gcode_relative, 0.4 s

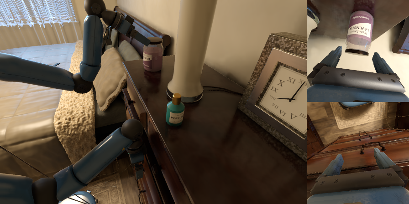R 553 -95 1013, 0 0 -100, 0 100 0, 94. L 702 245 1437, 81 4 -58, -4 100 0, 94. Camera 495 -454 1628, 28 74 -61, 94 -35 1

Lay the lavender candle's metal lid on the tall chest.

T2 G91 G1 X43.5 Y2.8 Z-1.3 A-0.1 B1.1 C0.0 S94.0
